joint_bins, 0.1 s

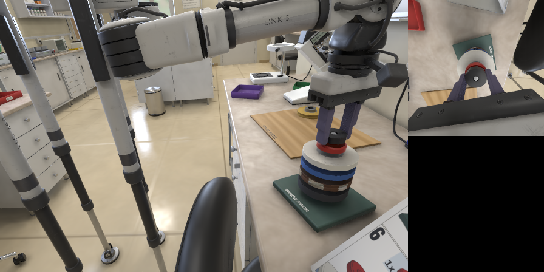R joints 103 92 -83 86 91 -97 -104, 524 -497 926, 0 0 -100, -100 6 0, 43. Torso joints 612. Base. Camera 176 -765 1140, 26 84 -47, 94 -34 -8

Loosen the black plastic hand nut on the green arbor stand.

128 127 128 128 127 128 90 78 128 128 128 128
